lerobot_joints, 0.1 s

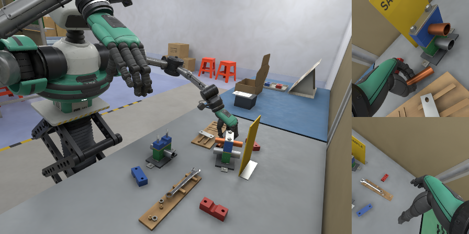R joints 113 46 -64 100 -107 99 -132, 556 -175 359, 0 0 -100, 100 0 0, 96, tips 15 -12 123, 21 106 124, 4 106 125, -13 107 122, -28 104 102. L joints 80 62 -79 92 52 -51 39, 632 324 22, 3 7 -100, -100 1 -3, 17, tips 14 -28 124, 24 -60 126, 6 -60 125, -10 -40 60, -21 -40 55. Torso joints 173. Base. Camera 889 -473 483, -51 76 -42, 81 58 6
{"right_j1.pos": 113.3, "right_j2.pos": 46.1, "right_j3.pos": -64.0, "right_j4.pos": 99.6, "right_j5.pos": -106.6, "right_j6.pos": 99.1, "right_j7.pos": -131.9, "right_grip.pos": 100, "right_thumb_x.pos": 15.0, "right_thumb_y.pos": -12.0, "right_thumb_z.pos": 123.1, "right_index_x.pos": 21.1, "right_index_y.pos": 105.6, "right_index_z.pos": 124.2, "right_middle_x.pos": 4.0, "right_middle_y.pos": 106.3, "right_middle_z.pos": 125.3, "right_ring_x.pos": -12.5, "right_ring_y.pos": 106.7, "right_ring_z.pos": 121.6, "right_little_x.pos": -28.1, "right_little_y.pos": 104.4, "right_little_z.pos": 102.2, "left_j1.pos": 80.2, "left_j2.pos": 61.6, "left_j3.pos": -78.8, "left_j4.pos": 92.0, "left_j5.pos": 52.2, "left_j6.pos": -51.4, "left_j7.pos": 39.2, "left_grip.pos": 17, "left_thumb_x.pos": 14.5, "left_thumb_y.pos": -28.4, "left_thumb_z.pos": 124.5, "left_index_x.pos": 23.7, "left_index_y.pos": -59.9, "left_index_z.pos": 125.6, "left_middle_x.pos": 6.0, "left_middle_y.pos": -60.2, "left_middle_z.pos": 124.7, "left_ring_x.pos": -9.6, "left_ring_y.pos": -40.1, "left_ring_z.pos": 60.3, "left_little_x.pos": -21.1, "left_little_y.pos": -39.6, "left_little_z.pos": 54.6, "t1.pos": 172.6, "forward.pos": 0.0, "left.pos": 0.0, "turn_left.pos": 0.0}

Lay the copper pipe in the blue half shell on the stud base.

{"right_j1.pos": 113.3, "right_j2.pos": 46.1, "right_j3.pos": -64.0, "right_j4.pos": 99.6, "right_j5.pos": -106.6, "right_j6.pos": 99.1, "right_j7.pos": -131.9, "right_grip.pos": 100, "right_thumb_x.pos": 14.9, "right_thumb_y.pos": -12.0, "right_thumb_z.pos": 123.1, "right_index_x.pos": 21.1, "right_index_y.pos": 105.6, "right_index_z.pos": 124.3, "right_middle_x.pos": 3.9, "right_middle_y.pos": 106.3, "right_middle_z.pos": 125.3, "right_ring_x.pos": -12.6, "right_ring_y.pos": 106.7, "right_ring_z.pos": 121.6, "right_little_x.pos": -28.2, "right_little_y.pos": 104.3, "right_little_z.pos": 102.2, "left_j1.pos": 80.9, "left_j2.pos": 61.9, "left_j3.pos": -78.2, "left_j4.pos": 92.4, "left_j5.pos": 53.0, "left_j6.pos": -52.4, "left_j7.pos": 38.7, "left_grip.pos": 2, "left_thumb_x.pos": 16.6, "left_thumb_y.pos": -45.8, "left_thumb_z.pos": 118.8, "left_index_x.pos": 22.6, "left_index_y.pos": -51.6, "left_index_z.pos": 122.6, "left_middle_x.pos": 6.0, "left_middle_y.pos": -53.8, "left_middle_z.pos": 121.5, "left_ring_x.pos": -9.6, "left_ring_y.pos": -40.2, "left_ring_z.pos": 58.1, "left_little_x.pos": -20.9, "left_little_y.pos": -39.9, "left_little_z.pos": 53.2, "t1.pos": 172.7, "forward.pos": -0.1, "left.pos": -0.2, "turn_left.pos": 0.0}
